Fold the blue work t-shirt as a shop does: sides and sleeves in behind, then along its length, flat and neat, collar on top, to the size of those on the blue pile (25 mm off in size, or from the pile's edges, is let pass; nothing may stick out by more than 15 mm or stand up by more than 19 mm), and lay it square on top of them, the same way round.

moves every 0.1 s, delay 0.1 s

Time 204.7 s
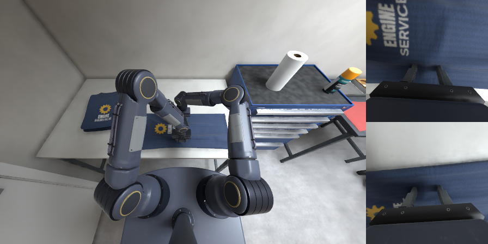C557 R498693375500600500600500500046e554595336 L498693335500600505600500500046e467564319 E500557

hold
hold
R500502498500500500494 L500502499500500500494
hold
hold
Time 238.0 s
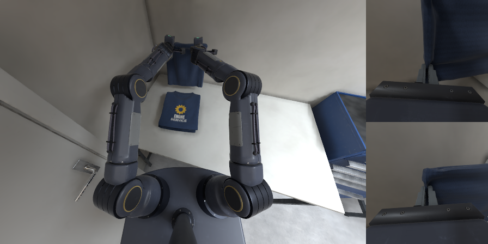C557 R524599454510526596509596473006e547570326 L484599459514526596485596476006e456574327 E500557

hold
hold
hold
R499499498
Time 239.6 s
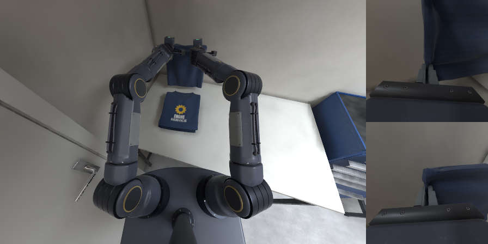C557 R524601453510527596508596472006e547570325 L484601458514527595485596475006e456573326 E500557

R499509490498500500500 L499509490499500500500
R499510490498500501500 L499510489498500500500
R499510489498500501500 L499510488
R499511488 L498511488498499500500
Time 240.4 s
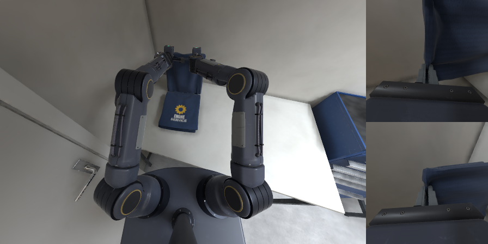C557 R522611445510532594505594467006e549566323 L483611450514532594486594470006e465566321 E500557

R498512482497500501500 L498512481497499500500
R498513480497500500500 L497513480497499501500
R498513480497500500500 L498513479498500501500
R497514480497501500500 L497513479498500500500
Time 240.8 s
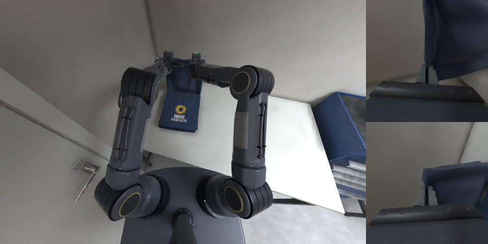C557 R522616438510536593505593463006e550562320 L482616443513536592486593465006e471562316 E500557

R497514479497501501500 L498515479497500500500
R497514478497500501500 L497515479496499501500
R497514478497500500500 L497514478496499501500
R497514478496501500500 L497515477497500500500
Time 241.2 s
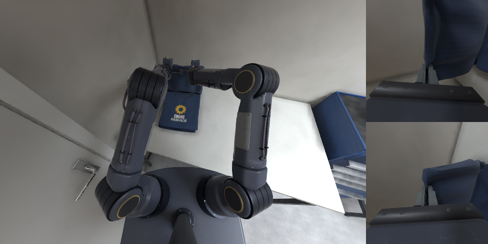C557 R521622430510540591504591459006e551560318 L481622435512540591485591462006e477560312 E500557

R497515477496501500500 L497516477497500500500
R497517477496500501500 L497517477496499501500
R497517478496500501500 L498516478496499501500
R498517478496501501500 L498517478496500500500
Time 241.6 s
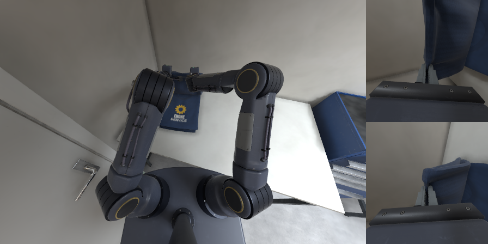C557 R519629421510545589504589454006e551558316 L479629426511545589485589457006e482559309 E500557

R497518477496501500500 L497518478496500500500
R497519477496500500500 L496518478495499501500
R497518478496500501500 L497518478495499501500
R498519478495501501500 L498519477496500501500
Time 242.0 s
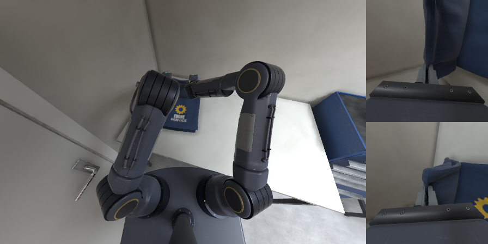C557 R518637412511550586503586450006e551557316 L478637417510550586485586452006e485558306 E500557

R497519478495501500500 L497520478496500500500
R497519479496500500500 L497519479496500500500
R497519479497500501500 L497519479496499500500
R497520479496501501500 L498519479496499501500
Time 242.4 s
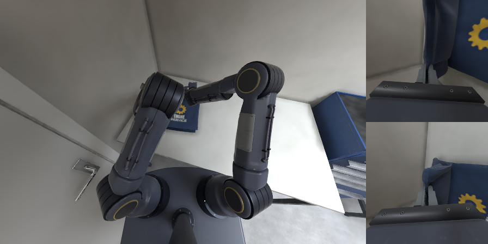C557 R517645403511555583502583444006e550557316 L477645408510555583485583447006e488559305 E500557

R497519479496501500500 L498520479496500501500
R497519480496500500500 L497519479497500500500
R497519480497500501500 L497519479497500500500
R498518480497501501500 L498518480496500501500
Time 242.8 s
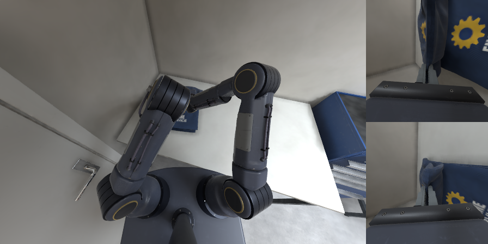C557 R516653395511560580501580440006e549558317 L476653400509559580484580442006e492561304 E500557

R498517479497501500500 L498517480496499500500
R497516480496500501500 L498516480496499500500
R497516480496500501500 L497516480496500500500e508507500
R498515480496500501500 L497515481496500500500e506506501
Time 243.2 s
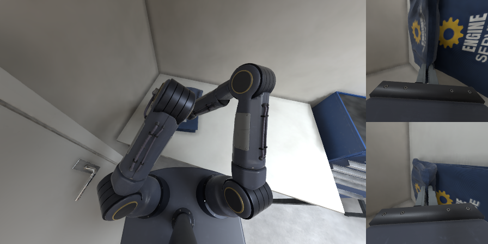C557 R515661387511563577500577436006e548560318 L475661392508563577485577438006e495563303 E500557

R497514480496500501500 L497515481496500500500e504505501
R497513481497500501500 L497514480496499499500e502503501
R498512482497501501500 L498511481497500499500e502502501
R498511481497501502500 L498510482497500499500e501501501
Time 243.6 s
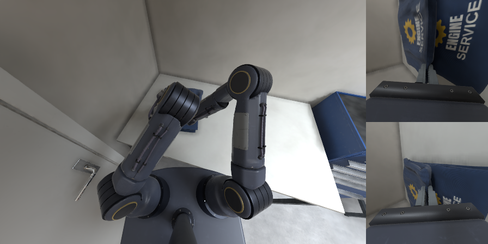C557 R514667380510567574499574433006e547562320 L474667385508567573485574434006e497565303 E500557

R498510482497500502500 L498510482497500499500e500501501
R498509482497500502500 L498509482497500499500e499501501
R497507483498500502500 L498508482497500499500e499501501
R497507484498500502500 L498507484497500499500e499500501
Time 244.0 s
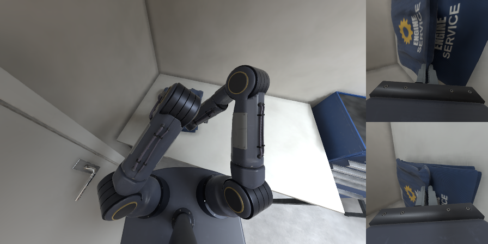C557 R513671373509570571496571430006e547563321 L473671377509570571486571431006e498566303 E500557

R498506485498500502500 L498506485497500499500e499500501
R499505486498500502500 L498505486498500499500e498499502
R499504486498500501500 L498504486498500499500
R498503487498500501500 L498503487498500499500
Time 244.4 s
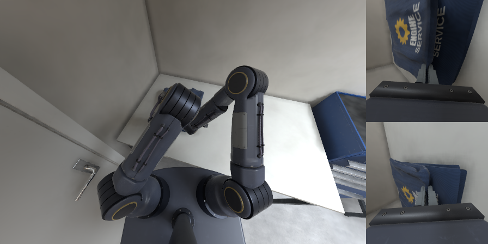C557 R513674367507572569494569428006e547564321 L473674372510572568487569429006e498566303 E500557

R498503488498500501500 L498503488498500499500
R498502489499500502500 L499503489498500499500
R499502490499500502500 L499502490498500499500
hold
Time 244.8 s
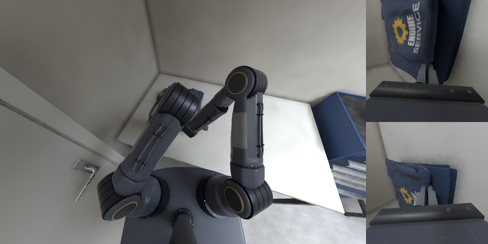C557 R512676362505574567493567426006e547564322 L472676367511574567488567427006e497565303 E500557

L499500497
hold
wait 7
R499500497 L499500497
R499501494 L499501495
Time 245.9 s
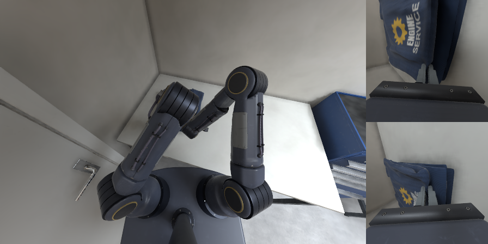C557 R512676361505574567493567426006e547564322 L472676366512574566489567427006e497565304 E500557

R499502492 L499502493499500499500
R499503491499500501500 L499502491
R498503490499500502500 L498502490500500499500
R499503489 L499503490500500499500
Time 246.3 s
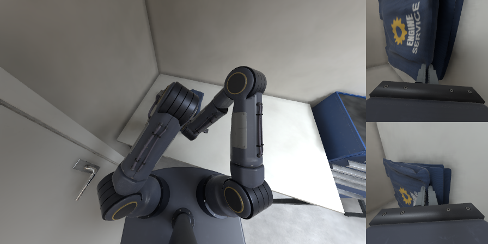C557 R512677359504574567492567426006e547565322 L472677364512574566489567426006e497565304 E500557

R499503490 L499503491499500499500
R499503492499500501500 L499503492
R499503495
L499502496499500500500
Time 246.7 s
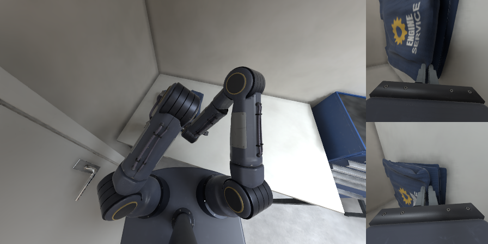C557 R511677356503574568491568427007e546565323 L471677361513574566491568427007e498566304 E500557

L499502497
hold
hold
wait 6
R500501497498500500517 L499501497498500500517
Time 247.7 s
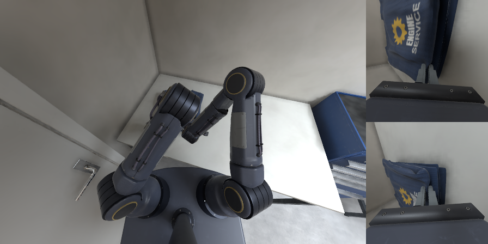C557 R511677356503573568491568427007e546566323 L471677361514573567491568427007e498566304 E500557

R499500495499500500518 L499500496499500500518
R499499488 L498498489
R498496480498500500519 L497495480498500501519
R499487474497500500500 L494488473497500501500
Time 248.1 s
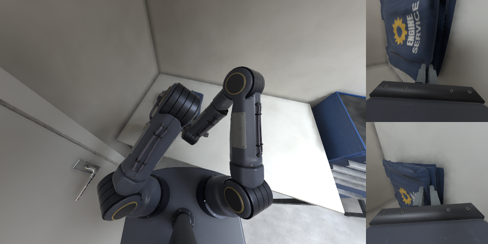C557 R511677353503574567491567427022e546565322 L471677358513574566491567427014e498566303 E500557

R500480471496500501500 L493481472496500500505
R502482478496500501500 L493483480496500500500
R503487487497500500500 L493488489497500501500
R504489492497500500500 L492490494497500501500
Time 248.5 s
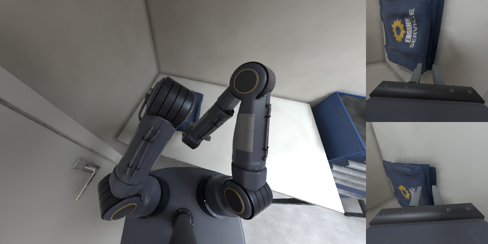C557 R512670344502577564490564423026e548558317 L468670349513577563491564424026e493556298 E500557

R506487492496500500503 L491488493496500500500
R508484491495500501500 L490484492495500500503e473477486
R509481490494500501504 L490483493495500501500e468475482
R511480491494500501500 L490481495495500501500e458473480
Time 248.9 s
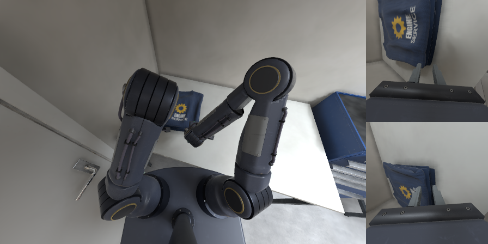C557 R514665340502581559490559420030e553552310 L465665346513581558490559420029e485548293 E500557

R512479494494500501500 L490480496494500500500e446472479
R513478496494500501500 L490479498493500500500e431474479
R512478497494500501504 L491481500493500500504e416482481
R510482499495500501500 L493485502495500500500e416493488
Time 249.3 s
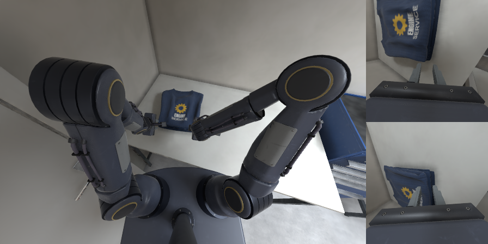C557 R519656338500586552489551415034e563543298 L461657345512586550490551415033e463537284 E500557

R508486501 L493485504497500501500e426502490
R507489501497500500500 L494486504e447504491
R507490500497500500500 L496487503498500500500e464505492
R509488501497500501500 L497487503497500500500e473505492
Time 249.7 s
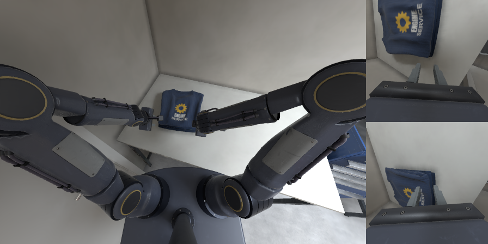C557 R523650339500588547489547412034e569540289 L458651347512588546490548413033e434536279 E500557

R512483504496500501500 L496482505495501500500e477504491
R515479507495499501503 L495479508494501500503
R516479509495499501500 L495479510494501500500
R515480510495499502505 L496479512495501500505
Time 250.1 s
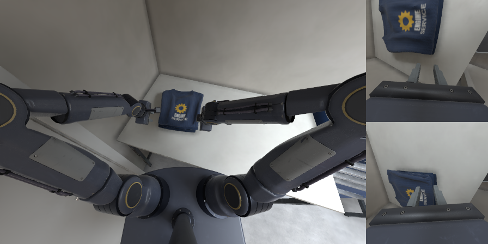C557 R528643341498591541489541410034e575538282 L456644350512591540489541409033e424537275 E500557

R514482511495500502500 L497480513495501500500
R513483511495500501500 L498482513495500500505
R512485512496499501500 L499484513496500500500
R511487511497499501500 L499486512497500500500
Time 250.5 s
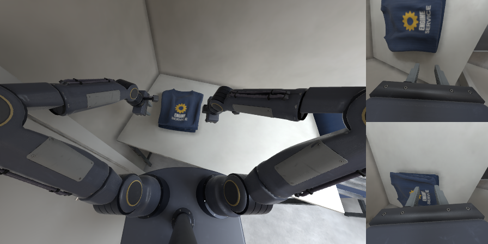C557 R533636346496594535488534407039e579538276 L454636356512594533488534407039e422538276 E500557

R509490509498500500500 L499488510497500500500
R507492506498500500500 L499491507
L500495504
hold
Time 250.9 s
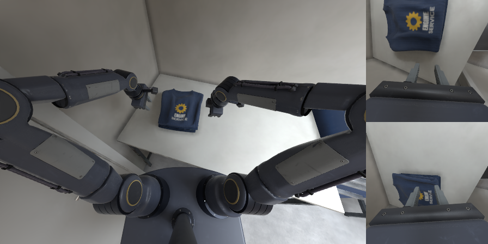C557 R537632350495595531488531406039e580538276 L454632360512595530488531406039e422539278 E500557

hold
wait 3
R501500500 L499500500
hold
R500500500
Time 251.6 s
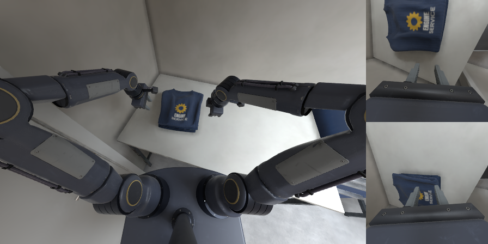C557 R537632350495595531488531406039e581538276 L454632360512595530488531406039e422539278 E500557

hold
hold
R502500502500498499500 L503500503501502501500
R504501505501496498503 L506501508502505502500
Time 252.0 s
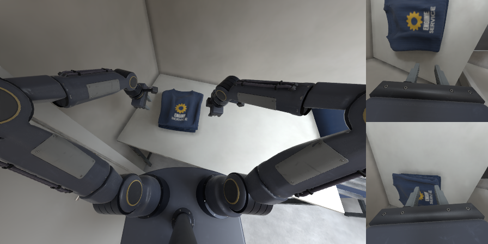C557 R537632350495595532489531406039e581539276 L454632360512595530488531406039e422539278 E500557

R505502507501495497500 L508503512502507503500
R505503508501494496500 L509503513503507503500
R506503509501493496500 L510503514504507503500
R507503510502492496504 L511504515504508504500
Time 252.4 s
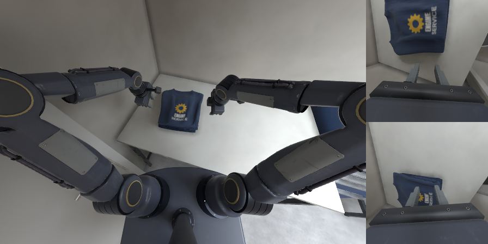C557 R539633354497595532498532405042e581539279 L457633366511594532478534408039e423540283 E500557

R508503511502491495500 L513505518504510505500
R508503513502490494500 L515505520505511505500
R508504514502490494500 L515506521505511505500
R509505515502489494500 L516507521505512506500
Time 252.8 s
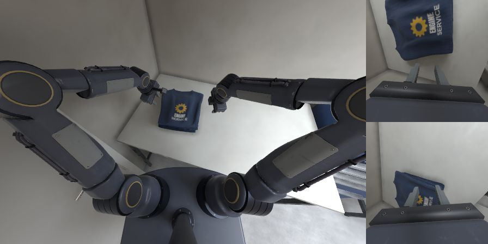C557 R542635359499594534513534407043e581541282 L463636374510593536463537415039e426542290 E500557

R510505516502488494500 L517507523506513507500
R510505516503488493503 L519508524506514507503
R510505516503487493500 L519509524506514507500
R509506517503487493504 L520509524506514506500
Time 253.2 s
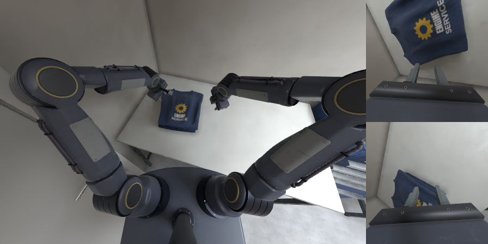C557 R546637366502593537532535412043e582543287 L470639384508591541444538427039e430546299 E500557

R510507518502487492500 L521509525507515507500
R510507519503486492500 L521510526507516507500
R511507519503486492500 L522511526507516507500
R511507519503486492500 L523511525507516507500
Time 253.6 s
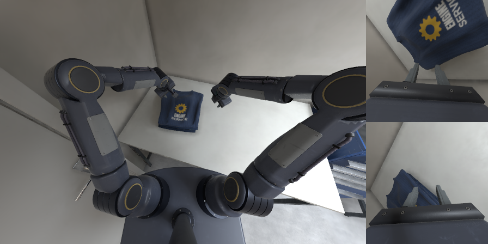C557 R550641374504591541552533421047e583546292 L479644395509588547426538445042e436552308 E500557

R510507518502485491500 L523512524507516508500
R510507519503485491504 L522512524507516508500
R509507518503486492500 L522512523507515508500
R510507518502487492505 L523513523507515508500
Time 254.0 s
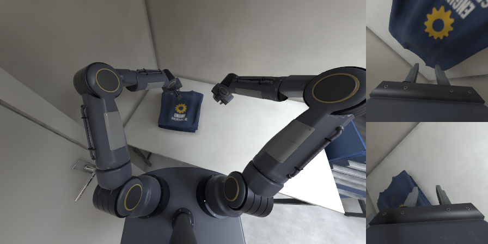C557 R555644382506589545571528435047e584550297 L488649405511584553411532467042e442559317 E500557

R509508517502487491500 L523514522507515508500
R509508517502486491500 L522514522506515508500
R508507516502487492500 L521512520506514507500
R508507516502488493500 L521513519506514507500
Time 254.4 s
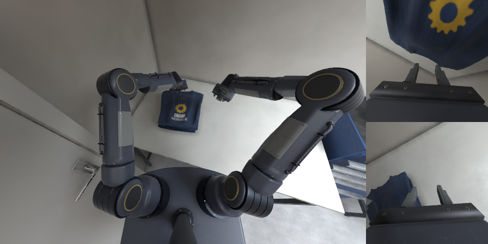C557 R559647390508587549585520452052e585554302 L498655415513581558403523489042e449568324 E500557

R507506515503488493500 L520513517506513507500
R507506513502489493503 L519513516505513506500
R506506513502489493500 L519512515505512506500
R505506512502490494500 L516511514505511506500
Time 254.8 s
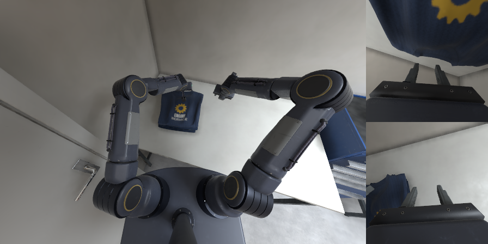C557 R562650396508585552594512467052e586557305 L506661423517578561401514509042e454578330 E500557

R505505511502491495500 L516510512504510505500
R505504509501492495504 L514509510504509504500
R504504509501493495500 L512509509503508504500
R503504508501493496500 L511508508503508504500
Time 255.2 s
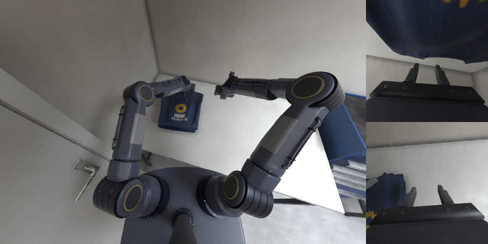C557 R564653401508583555598505480056e587561308 L513666428520576563403505524042e458587333 E500557

R502504506501494497500 L510507507503506503500
R502502505501496497500 L508505505503505502500
R501500502501498498500 L505502502
hold
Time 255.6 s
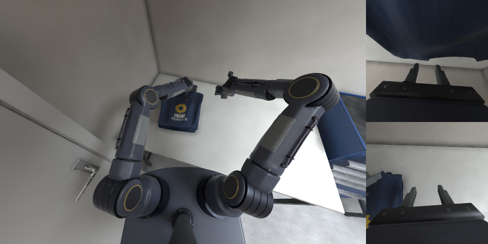C557 R565655404507582557599500487056e587563310 L517669431522574563405500532042e461594335 E500557

L499499499500500500500
hold
hold
hold
hold
